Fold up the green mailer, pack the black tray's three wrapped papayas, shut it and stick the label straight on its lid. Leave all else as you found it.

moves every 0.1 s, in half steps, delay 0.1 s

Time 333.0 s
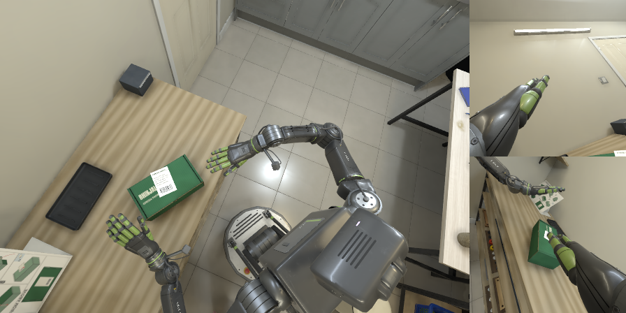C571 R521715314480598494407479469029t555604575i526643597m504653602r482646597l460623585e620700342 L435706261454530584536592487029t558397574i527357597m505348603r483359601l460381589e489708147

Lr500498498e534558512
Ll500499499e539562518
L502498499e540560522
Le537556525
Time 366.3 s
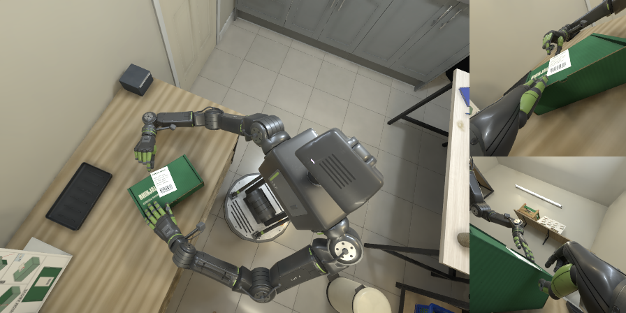C571 R433735315502550413501413450014t515526624i515567625m506543574r490540566l479539560e501726371 L457748261488597521572523435030t556396574i527357597m505345600r482355596l460377585e547716204

R506494483 Lm499505506l500501501
R504494483
R504494483 Lm499505505l500501501
R504494483 Lm499506506l500501502
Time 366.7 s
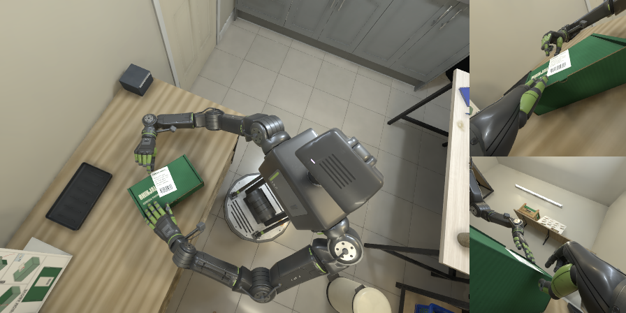C571 R433734312502550413501413450014t515526624i515567625m506543574r490540566l479539560e502727370 L457748261488597521572523435030t556396574i527357597m504345601r482355597l460377585e547716204

R506496483 Lm499505505
R506494485 Ll500500501
R504492491
R503488497 Lm499505505r501501502l500499499
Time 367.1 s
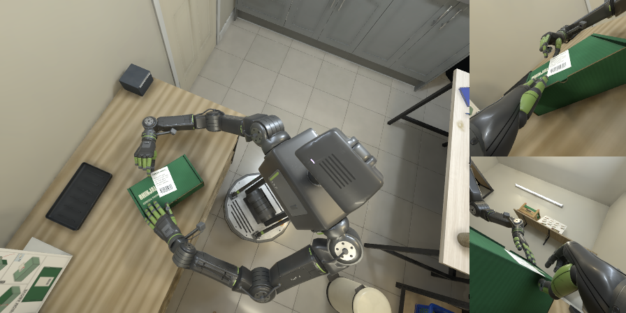C571 R434733309502550413501413450015t515526624i515567625m506543574r490540566l479539560e502728370 L456748261488597521572523435029t556396574i527357597m504346601r482355597l460377586e547716204

R503482497 Ll500500501
R503478497
R505478495 Lm500506506r500502502l500500499
R505480495500500500500t501505499 Lr500502503l500500499
